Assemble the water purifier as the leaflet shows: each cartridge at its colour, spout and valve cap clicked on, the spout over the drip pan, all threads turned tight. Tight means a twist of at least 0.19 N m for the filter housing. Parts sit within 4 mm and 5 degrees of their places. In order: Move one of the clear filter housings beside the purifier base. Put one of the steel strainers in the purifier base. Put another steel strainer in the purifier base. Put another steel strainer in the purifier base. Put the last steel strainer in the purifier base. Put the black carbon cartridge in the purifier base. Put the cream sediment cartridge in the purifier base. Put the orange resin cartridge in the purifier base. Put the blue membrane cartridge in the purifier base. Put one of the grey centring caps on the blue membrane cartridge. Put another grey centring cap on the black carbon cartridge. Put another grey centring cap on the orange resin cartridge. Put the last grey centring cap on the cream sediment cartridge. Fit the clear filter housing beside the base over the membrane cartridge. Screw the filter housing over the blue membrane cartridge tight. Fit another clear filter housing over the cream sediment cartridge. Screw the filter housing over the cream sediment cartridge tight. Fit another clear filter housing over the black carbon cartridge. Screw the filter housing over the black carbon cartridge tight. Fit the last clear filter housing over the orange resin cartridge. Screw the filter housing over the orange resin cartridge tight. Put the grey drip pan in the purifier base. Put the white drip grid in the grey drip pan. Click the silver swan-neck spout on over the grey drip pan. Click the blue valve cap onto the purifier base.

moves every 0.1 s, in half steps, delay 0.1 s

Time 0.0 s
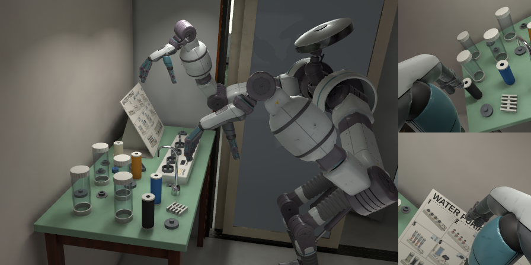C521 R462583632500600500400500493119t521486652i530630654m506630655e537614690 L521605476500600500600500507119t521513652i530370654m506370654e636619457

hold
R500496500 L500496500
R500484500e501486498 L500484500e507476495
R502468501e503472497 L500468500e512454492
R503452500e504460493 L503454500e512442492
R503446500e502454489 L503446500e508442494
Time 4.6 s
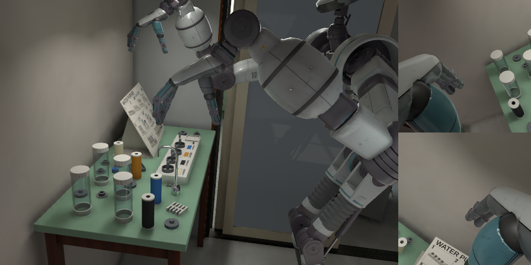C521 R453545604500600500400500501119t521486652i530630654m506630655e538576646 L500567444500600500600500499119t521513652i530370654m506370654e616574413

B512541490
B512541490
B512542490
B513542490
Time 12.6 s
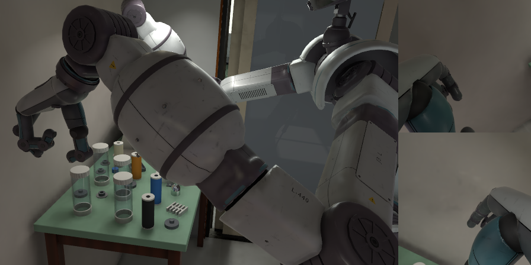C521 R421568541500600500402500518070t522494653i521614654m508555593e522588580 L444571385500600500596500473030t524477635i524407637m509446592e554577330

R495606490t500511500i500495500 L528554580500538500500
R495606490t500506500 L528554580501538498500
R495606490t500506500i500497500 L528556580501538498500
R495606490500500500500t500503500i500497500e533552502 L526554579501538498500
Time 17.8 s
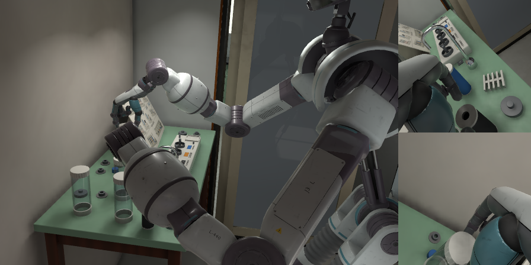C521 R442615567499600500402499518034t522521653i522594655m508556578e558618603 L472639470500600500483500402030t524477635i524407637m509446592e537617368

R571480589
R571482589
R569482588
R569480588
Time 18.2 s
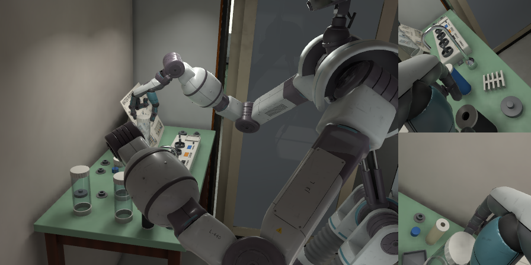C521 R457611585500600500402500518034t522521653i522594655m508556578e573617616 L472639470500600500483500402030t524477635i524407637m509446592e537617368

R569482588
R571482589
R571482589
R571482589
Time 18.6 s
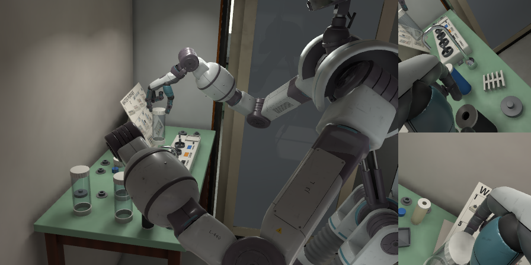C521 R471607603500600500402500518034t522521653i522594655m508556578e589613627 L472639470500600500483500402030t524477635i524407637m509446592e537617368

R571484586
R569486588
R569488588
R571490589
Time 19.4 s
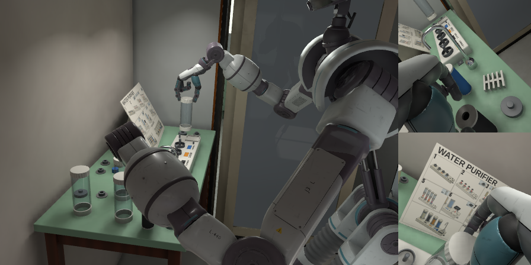C521 R500603639500600500402500518034t522521653i522594655m508556578e624605639 L472639470500600500483500402030t524477635i524407637m509446592e537617368

R568516586e560510492
R566524585e557514486
R563540580 Le500504506
R560552574
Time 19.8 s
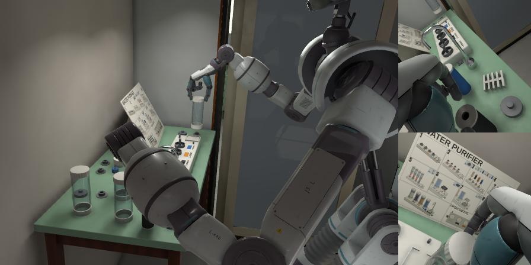C521 R514608657499600500402500518034t522521653i522594655m508556578e637609636 L472639470500600500483500402030t524477635i524407637m509446592e537617368

R546572557
R531578538
R515572519
R506554508
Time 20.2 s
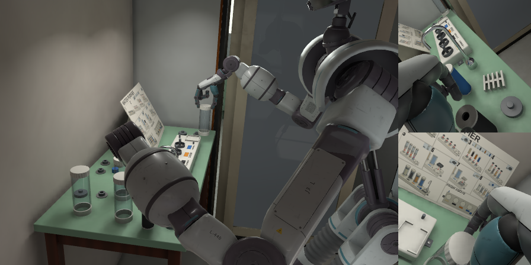C521 R521623666500600499402500518034t522521653i522594655m508556578e644615630 L472639470500600500483500402030t524477635i524407637m509446592e538618369

R502528501
R500510500
hold
hold
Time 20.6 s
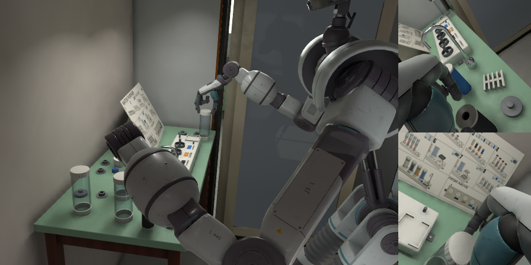C521 R522627666500600500402500518034t522521653i522594655m508556578e645617629 L472639470500600500483500402030t524477635i524407637m509446592e538618369

R500500500
R500502500
R503506500499502502500
R503508500
R501508498
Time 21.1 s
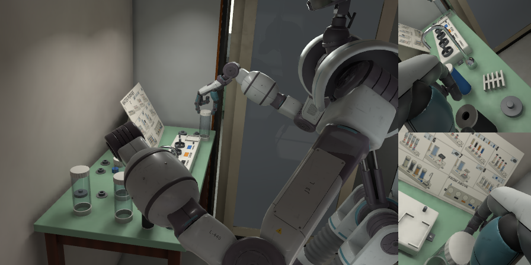C521 R522628666500600499402500519034t522521653i522594655m508556578e645618628 L472640470500600500483500402030t524477635i524407637m509446592e538618369

R500506500
R500508500
hold
R500500500
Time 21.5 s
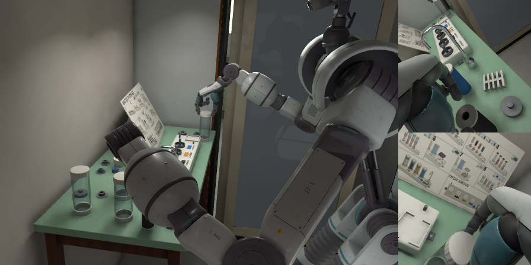C521 R522629666500600499402500519034t522521653i522594655m508556578e645618628 L472639470500600500483500402030t524477635i524407637m509446592e538618369

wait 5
R500498500t502517497i502484497
Rt501508499i501493499
Rt500499500i500501500
hold
hold
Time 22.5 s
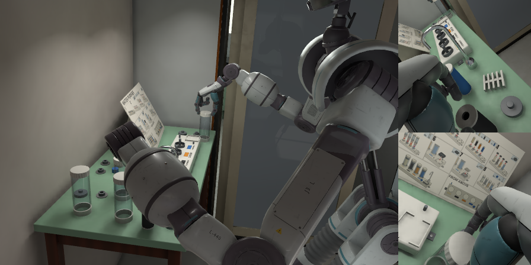C521 R522629666500600499402500519037t522519653i522596655m508556578e645618628 L472639470500600500483500402030t524477635i524407637m509446592e538618369

R500496500t500499500i500501500
R500484500t500498500
R500468500t500495500i500505500m500499502
R498458506t500494500i500506500m500499507
R493458517t500496500i500505500
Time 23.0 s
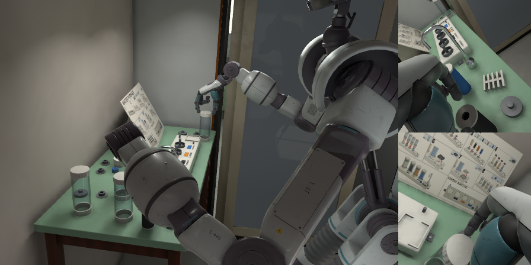C521 R522624666500600500402500519041t522516653i522599655m508556579e644616630 L472639470500600500483500402030t524477635i524407637m509446592e538618369

R478466547t500499500i500502500m500500507
R466484572500500500500m500500507
R463516579m500500507
R468550570502500501500m500499505
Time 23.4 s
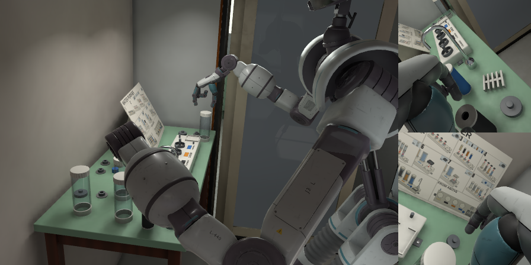C521 R517619676500600499402500519044t522514653i522602655m508555589e637609636 L472639470500600500483500402030t524477635i524407637m509446592e538618369

R479578548503500503500
R488592529
R492604515
R495604509502500504500
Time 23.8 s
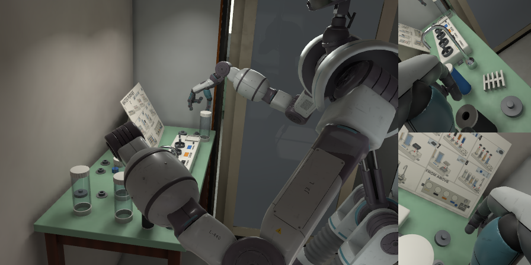C521 R513635686499600500402499519044t522514653i522602655m508554593e635613633 L472639470500600500483500402030t524477635i524407637m509446592e538618369

R499600504
R500594500
R500572500e497530476
R500550500
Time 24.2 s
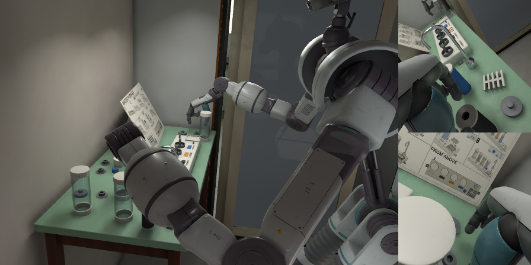C521 R512654687498600500402498519044t522514653i522602655m508554593e635620628 L472639470500600500483500402030t524477635i524407637m509446592e538618369

R500526500
hold
hold
hold
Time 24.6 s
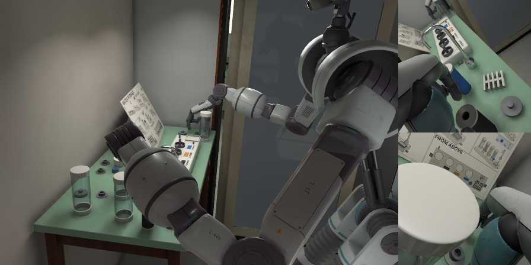C521 R512659687497600500402497519044t522514653i522602655m508554593e635621627 L472639470500600500483500402030t524477635i524407637m509446592e537618369

R498510499t500504500i500497500
R498520499t500507500i500493500
R498526499t500510500i500490500
R500520500t500511500i501489500
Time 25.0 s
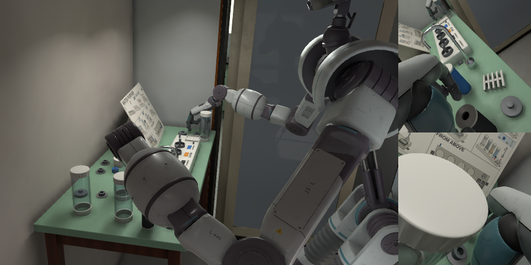C521 R512662687498600500402498519035t522520653i522596655m508554593e634622626 L472639470500600500483500402030t524477635i524407637m509446592e538618369

R501514498t500510500i501489500
Rt500509500i501489500
R500504500t500509500i501489500
Rt500510500i501493500
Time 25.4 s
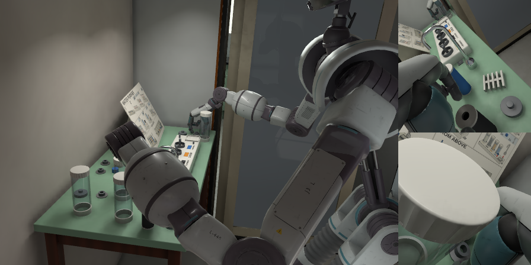C521 R512663687498600500402498519018t521530653i523582655m508554592e634622626 L472639470500600500483500402030t524477635i524407637m509446592e538618369

Rt500510500i500495500
Rt500501500i500498500
Rt500505498i501493498m500500499
Rt501510497i502487497m500500496
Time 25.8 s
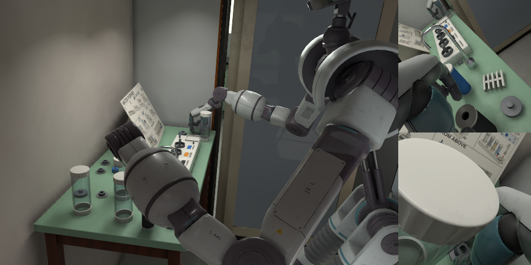C521 R512663687498600500402498519010t521535653i524578655m508554592e634622626 L472639470500600500483500402030t524477635i524407637m509446592e538618369

Rt501514496i502485496
Rt501513497i502487497m500500496
Rt501513497i502487496m500500496
Rm500500496
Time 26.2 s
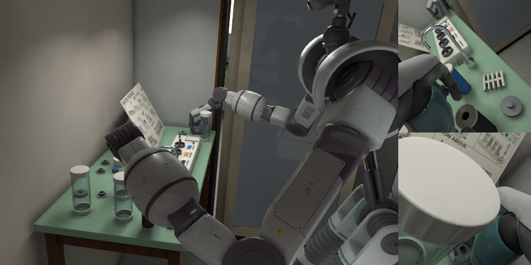C521 R512664687497600501402497519008t522536653i524575655m509554587e634622626 L472639470500600500483500402030t524477635i524407637m509446592e538618369

Rm500500496
Rm500500496
hold
Rm500500496
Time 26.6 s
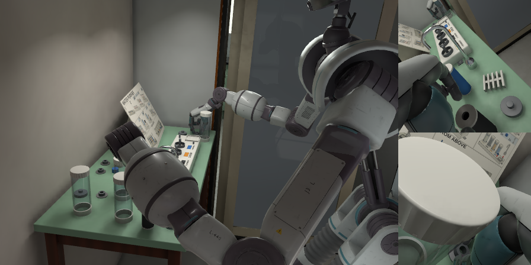C521 R512664687497600501402497519008t522536653i524575655m509554582e634622626 L472639470500600500483500402030t524477635i524407637m509446592e538618369

hold
R500500500
R500482500m500502498
R498454499
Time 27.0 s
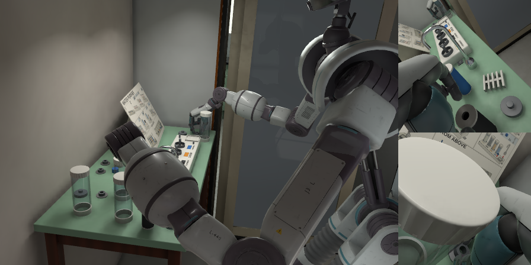C521 R512663687498600500402498519008t522536653i524575655m509555579e634622626 L472640470500600500483500402030t524477635i524407637m509446592e538618369

R497418497
R497396495
R492386491
R488388484
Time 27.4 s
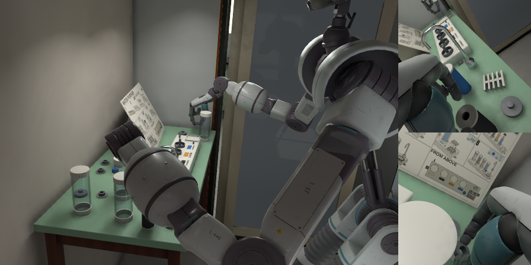C521 R511643686497600501402497519009t522536653i524575655m509556578e635616631 L472639470500600500483500402030t524477635i524407637m509446592e537618369

R478394473e479468524
R466406460e470474522
R449438439
R440472423
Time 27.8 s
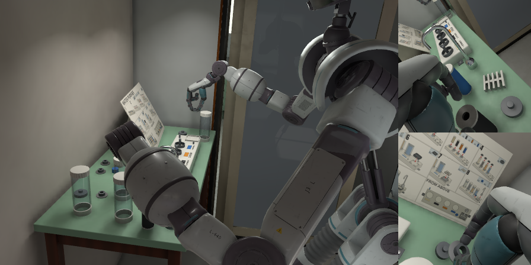C521 R504624677497600501402497519009t522536653i524575655m509556578e630611636 L472640470500600500483500402030t524477635i524407637m509446593e538618369

R436500412500500500500
R440516407
R450526400
R462524395
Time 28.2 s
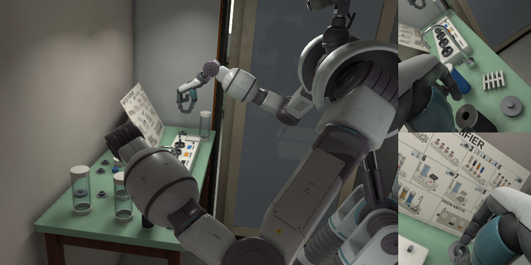C521 R492626658498600501402498519009t522536653i524575655m509556578e622614633 L472640470500600499483499402030t524477635i524407637m509446592e537618369

R476524391e488538468
R489524389e495540466
R500526388e503540466
R509530390
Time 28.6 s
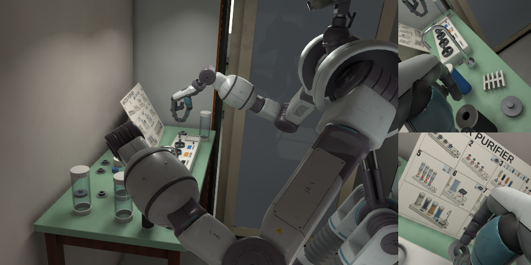C521 R489632636497600501402497519009t522536653i524575655m509556578e621622627 L472640470500600500483500402030t524477635i524407637m509446592e538618369

R509532399
R509538414
R505544443
R503540473
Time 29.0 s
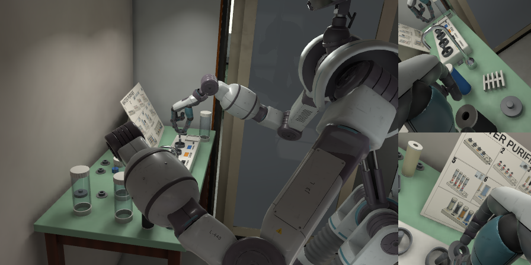C521 R491639618497600501402497519009t522536653i524575655m509556578e623628621 L472639470500600500483500402030t524477635i524407637m509446592e538618369

R501526490
R501510498
hold
hold
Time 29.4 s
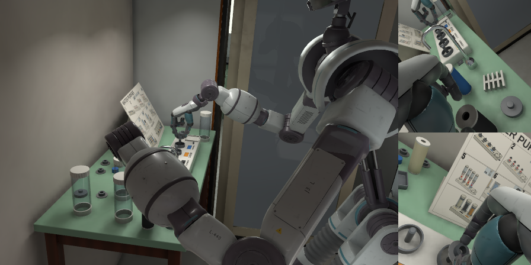C521 R491642617497600501402497519009t522536653i524575655m509556578e625630619 L472639470500600500483500402030t524477635i524407637m509446592e538618369

R499500502
R496502502
R496506502
R499510502
R500516500
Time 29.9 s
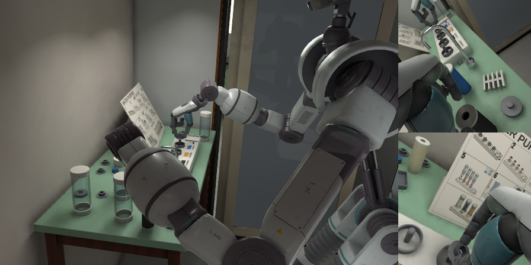C521 R491643617498600501402497519009t522536653i524575655m509556578e624630619 L472639470500600500483500402030t524477635i524407637m509446592e538618369

R501522498
R501526498
R500526500
R500518500
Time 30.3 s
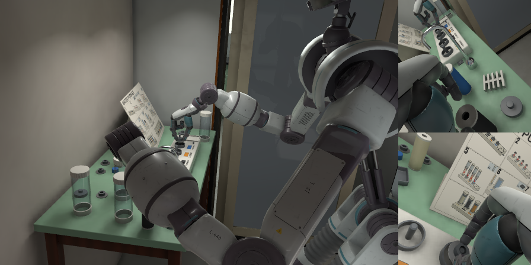C521 R491648617497600501402497519009t522536653i524575655m509556578e626631618 L472639470500600500483500402030t524477635i524407637m509446592e538618369

R500510500
R500504500
hold
hold
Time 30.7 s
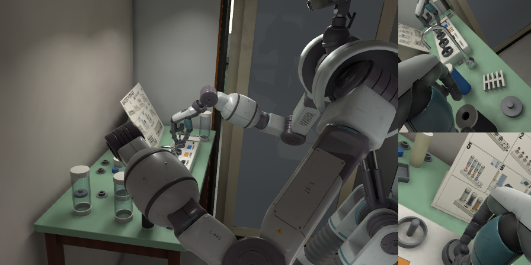C521 R491650617497600501402497519009t522536653i524575655m509556578e626631617 L472639470500600500483500402030t524477635i524407637m509446592e538618369

Rt501509498i502490497 L500484500
R500498500t500503499i500497499 L500470500
Rt500499500i500501500
L502500501500502500500
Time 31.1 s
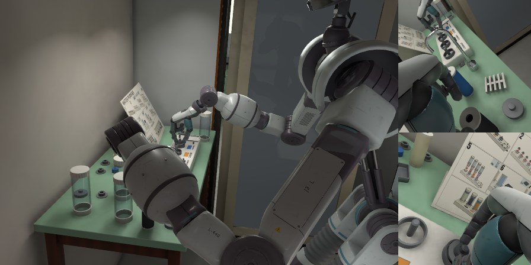C521 R491649617497600501402497519010t522535653i524576655m509556578e626631617 L472635470499600500483500402030t524477635i524407637m509446593e536617368

Rt500499500i500501500 L502518501
R500496500t500499500i500501500 L499526502
R500478500t500497500i499503500 L500520500
R497454497500502500500t500493500i499508500m500498503
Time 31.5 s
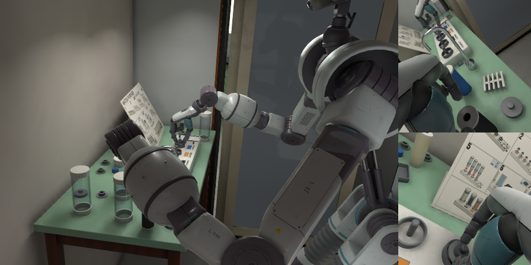C521 R491648617497600501402497519013t521534653i524578655m509556578e626631618 L472640470500600500482500402030t524477635i524407637m509446593e537618369

R479436482500510500500t500492500i499510500m500500505
R458430460500518500500t500495500i499508500m500499506
R438440440501524498500t500499500m500500507
R426454430501526498500m500500507
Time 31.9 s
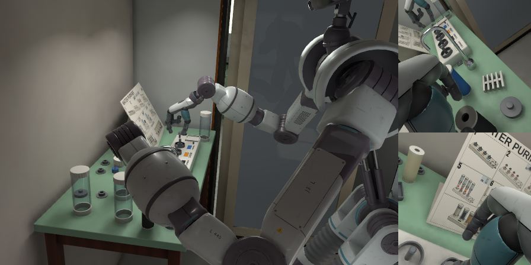C521 R484635610497600501405497530024t521527653i522588655m509555585e612631617 L473639470499600500482499402030t524477635i524407637m509446593e537618369

R420466424500528500500m500500507
R419468426500528500500m500499505
R416470432500528500500m500500502
R412470436503528500500m500500502
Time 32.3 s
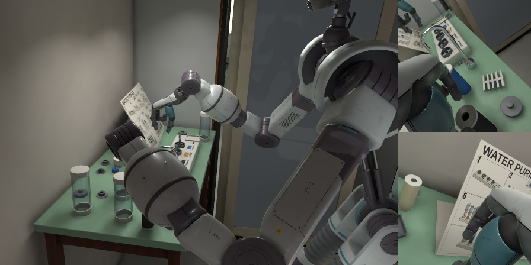C521 R467628595498600501412498548023t521528653i522588655m509554592e587633606 L472639470499600500482499402030t524477635i524407637m509446593e537618369

R406470444503528500500
R402470451502528501500
R401470461500528500500
R397472468500528500500 L500500500
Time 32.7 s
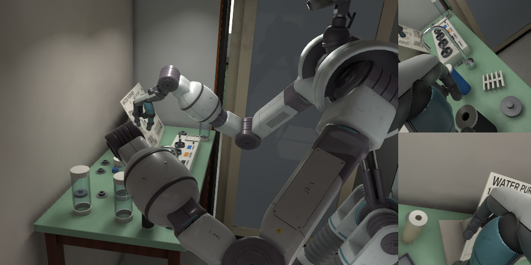C521 R447622585499600501424498565023t521528653i522588655m509554593e562629593 L472639470500600500482499402030t524477635i524407637m509446593e537618369

R392472477502528501500
R393480483502528501500
R397506487502528501500
R404538491502528501500
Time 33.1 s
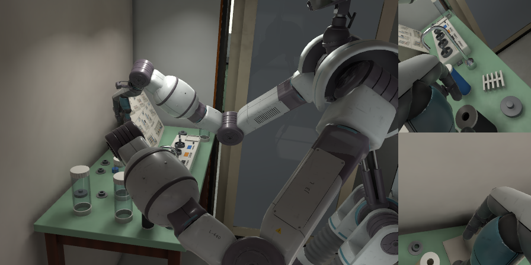C521 R425618581500600501439499579023t521528653i522588655m509554593e542618580 L472639470499600500482499402030t524477635i524407637m509446593e537618369

R426574493503528503500e460480452
R447594496503528503500e478496459
R469610499503528503500e490508460
R480614498500526503500e496514459
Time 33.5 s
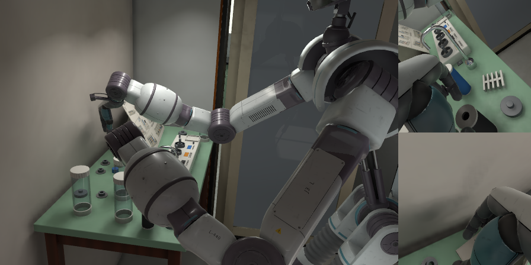C521 R413636580500600502456498590023t521528653i522588655m509554593e534615569 L472640470500600500482499402030t524477635i524407637m509446593e537618369

R487608499500522503500e502516467
R494602500502514501500e506518476
R500584503502508501500e510518485
R502558501
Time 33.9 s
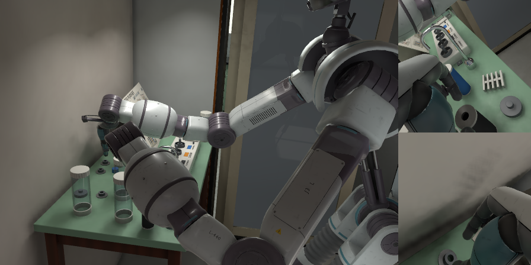C521 R411655579500600503467497594023t521528653i522588655m509554593e534618564 L472639470500600500482500402030t524477635i524407637m509446593e537618369

R502530501
hold
R502502501
hold
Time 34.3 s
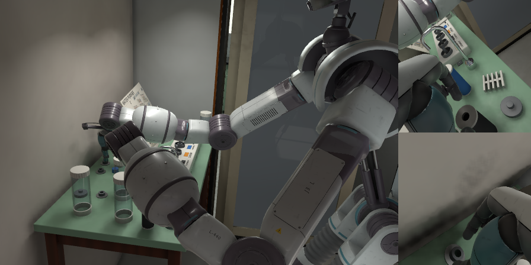C521 R411659580499600503467497594023t521528653i522588655m509554593e535619563 L472639470499600500482500402030t524477635i524407637m509446593e537618369

hold
hold
R500512500t500503500i500496500
R500522500500498500500t500507500i501492500
R500526500t500510500i501490500
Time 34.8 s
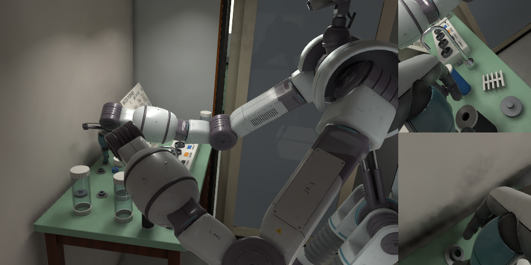C521 R412660580500600503467497594021t521529653i522587655m509554593e536619563 L472639470499600500482500402030t524477635i524407637m509446593e537618369

R500520500t500510500i501494500
R500514500t500503500i501495500
R500508500t500498500i500499500
Rt501502499i501494498m500500499
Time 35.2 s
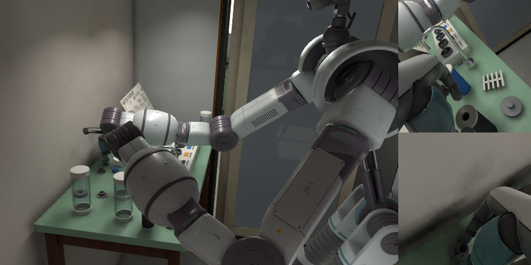C521 R411664580499600503467497594009t521537653i523579655m509554593e536620563 L472639470499600500482500402030t524477635i524407637m509446593e537618369

Rt501508498i501489497m500499496
Rt501513497i502486496
Ri502488497m500500496
Rt502513497i502488497m500500496
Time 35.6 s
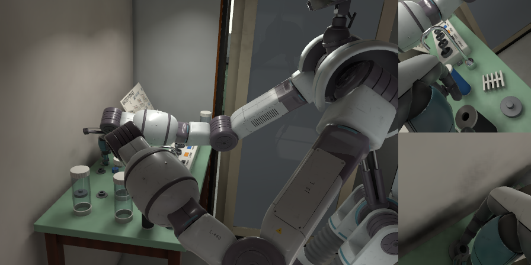C521 R411664580499600503467497594007t521538653i524577654m509554590e536620563 L472639470500600500482500402030t524477635i524407637m509446593e537618369

R500500500i502487496m500500496
R500482500m500500496
R500458500m500500496
R502424501500496500500
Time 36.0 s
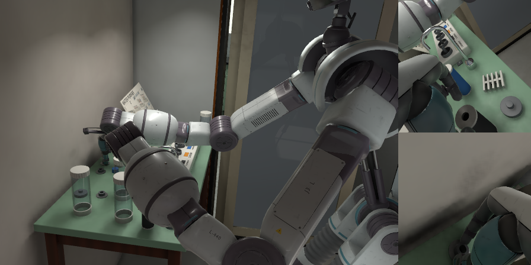C521 R412662580499600503466497594007t522538653i524576655m509554585e536619563 L472640470500600500482500402030t524477635i524407637m509446593e537618369

R506402500500492500500m500500496
R513392498500488500500e496484529
R517394496498486499500e498484530
R528398495500486497500m500501498e504492532
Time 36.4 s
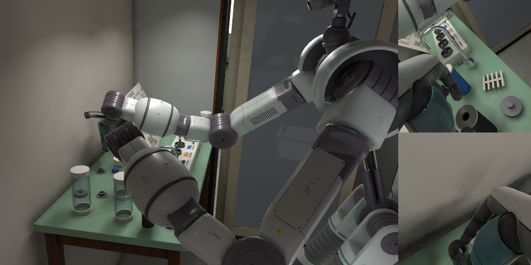C521 R413642579499600503461497592007t522538653i524576655m509554580e536617568 L472639470500600500482500402030t524477635i524407637m509446593e537618369

R543406493500486497500e510502531
R567428487500484497500e532520533
R587452486498484499500e549534535
R601488485498486499500e566550534
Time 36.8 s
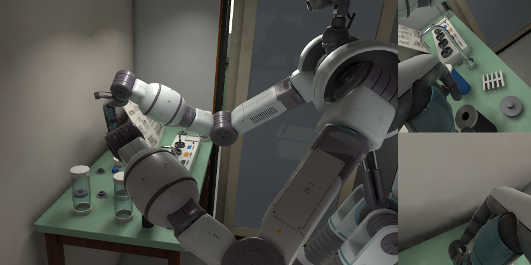C521 R424624577498600503451497587007t522538653i524576655m509555579e542621575 L472639470500600500482500402030t524477635i524407637m509446593e537618369

R606510489500486497500
R606522495500484497500
R605524505500484497500
R606524516498486496500
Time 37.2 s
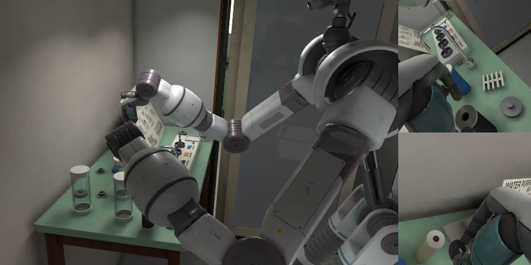C521 R445626576497600503442496581007t522538653i524576655m509555579e559632583 L472639470500600500482500402030t524477635i524407637m509446593e537618369

R605524526497486497500e595534549
R600524537497486497500e600526556
R598524546500484497500
R593524552500484497500
